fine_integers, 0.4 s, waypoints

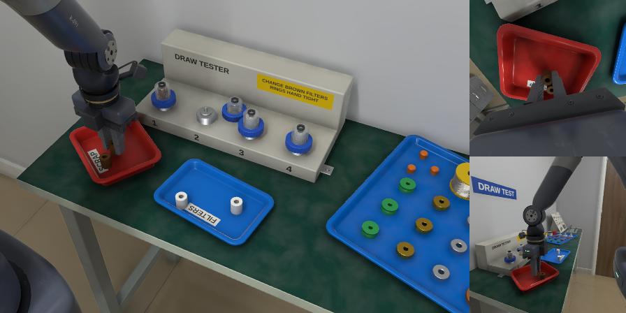R 455 119 35, 1 1 -100, 7 -100 -1, 19. Base. Camera -19 -460 722, 60 37 -71, 53 -85 0
45539,11870,3481,-31324,-1047,-110,1931,0,0,0

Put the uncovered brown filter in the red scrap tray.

45580,11799,2406,-31316,-1029,-125,1642,7,-8,-2
